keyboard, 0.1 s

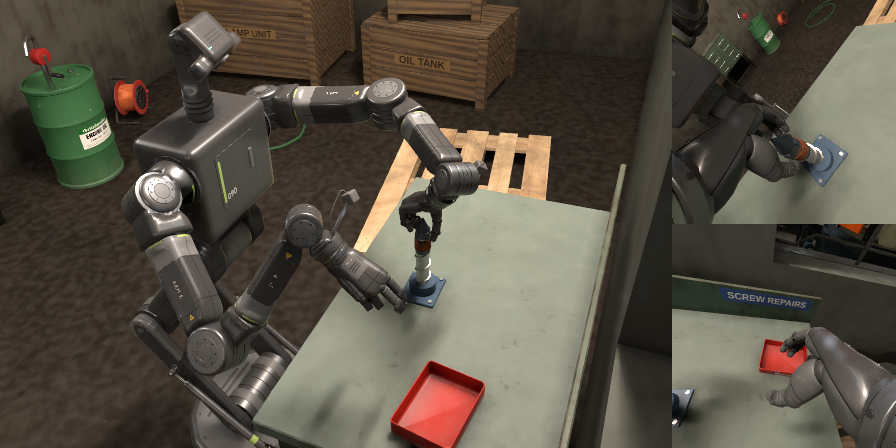R 27 831 881, 30 91 28, 69 0 -73, 65, tips 15 7 124, 23 87 126, 6 87 125, -10 40 66, -21 39 60. L 132 880 1141, 0 100 0, 66 0 -75, 47, tips 15 -15 124, 23 -78 125, 6 -78 125, -10 -40 66, -21 -39 59. Base. Camera 1072, -5 59 80, 100 8 0

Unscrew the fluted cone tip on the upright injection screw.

L> r1 e1
